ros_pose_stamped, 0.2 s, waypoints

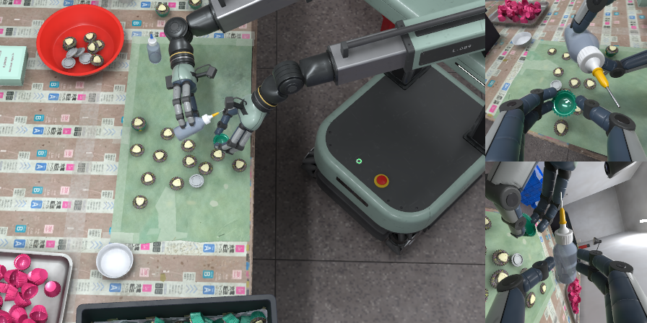R 726 -235 162, 58 80 -15, 30 -4 95, 29, tips 0 -24 146, 12 23 146, -12 22 147. L 684 -173 119, 62 -26 -74, -53 -83 -15, 29, tips 0 22 145, 12 -22 146, -12 -25 147. Camera 1260 504 1755, -31 -32 -89, -72 69 0
right_pose: {position: {x: 0.7259, y: -0.2352, z: 0.1622}, orientation: {x: 0.329, y: 0.682, z: 0.643, w: 0.113}}
right_gripper: {position: 0.0290}
right_thumb: {thumb_x: 0.0000, thumb_y: -0.0240, thumb_z: 0.1456}
right_index: {index_x: 0.0115, index_y: 0.0226, index_z: 0.1462}
right_middle: {middle_x: -0.0115, middle_y: 0.0215, middle_z: 0.1469}
left_pose: {position: {x: 0.6837, y: -0.1726, z: 0.1187}, orientation: {x: 0.887, y: -0.288, z: 0.359, w: 0.033}}
left_gripper: {position: 0.0289}
left_thumb: {thumb_x: 0.0000, thumb_y: 0.0225, thumb_z: 0.1449}
left_index: {index_x: 0.0115, index_y: -0.0215, index_z: 0.1458}
left_middle: {middle_x: -0.0115, middle_y: -0.0255, middle_z: 0.1466}

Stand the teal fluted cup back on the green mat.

right_pose: {position: {x: 0.7048, y: -0.2419, z: 0.1560}, orientation: {x: 0.404, y: 0.649, z: 0.644, w: 0.036}}
right_gripper: {position: 0.0139}
right_thumb: {thumb_x: 0.0000, thumb_y: -0.0169, thumb_z: 0.1436}
right_index: {index_x: 0.0115, index_y: 0.0167, index_z: 0.1445}
right_middle: {middle_x: -0.0115, middle_y: 0.0164, middle_z: 0.1456}
left_pose: {position: {x: 0.7046, y: -0.1574, z: 0.1178}, orientation: {x: 0.887, y: -0.288, z: 0.359, w: 0.033}}
left_gripper: {position: 0.0144}
left_thumb: {thumb_x: 0.0000, thumb_y: 0.0203, thumb_z: 0.1444}
left_index: {index_x: 0.0115, index_y: -0.0221, index_z: 0.1458}
left_middle: {middle_x: -0.0115, middle_y: -0.0208, middle_z: 0.1456}
